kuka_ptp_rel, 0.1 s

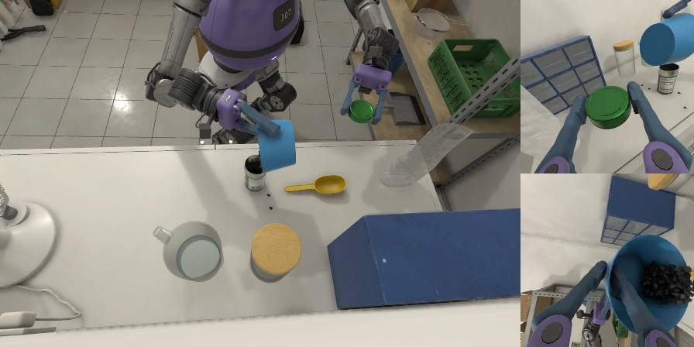R joints 1 40 37 116 -104 52 72, 506 -489 252, 97 23 -5, -7 6 -100, 3. L joints 65 -11 -57 58 -108 29 -23, 608 -262 201, 37 -91 -21, -93 -38 0, 63. Torso joints 160. Camera 696 -781 742, -26 37 -89, 75 66 5

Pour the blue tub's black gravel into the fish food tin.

R: GRIP(0.2)
L: GRIP(53.6)
